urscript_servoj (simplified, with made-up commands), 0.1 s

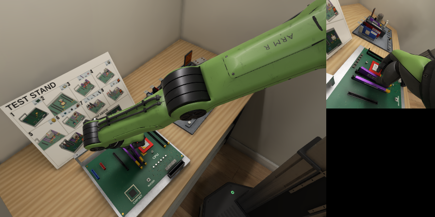R joints 45 25 10 -89 148, 411 -464 87, 4 0 -100, -99 -14 -4, 14, tips 15 32 124, 23 61 126, 6 61 125, -10 41 66. Torso joints 925. Base. Camera 482 -114 730, -32 -54 -78, -86 51 0
servoj([0.7866, 0.4394, 0.1801, -1.5539, 2.5913])
rq_move(219)
set_thumb([0.015, 0.032, 0.124])
set_index([0.023, 0.061, 0.126])
set_middle([0.006, 0.061, 0.125])
set_ring([-0.010, 0.041, 0.066])
set_torso([0.925])
set_base([0.000, 0.000, 0.0000])

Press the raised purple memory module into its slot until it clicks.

servoj([0.7886, 0.4415, 0.1845, -1.5639, 2.5891])
rq_move(220)
set_thumb([0.015, 0.033, 0.124])
set_ring([-0.010, 0.041, 0.065])
set_torso([0.911])
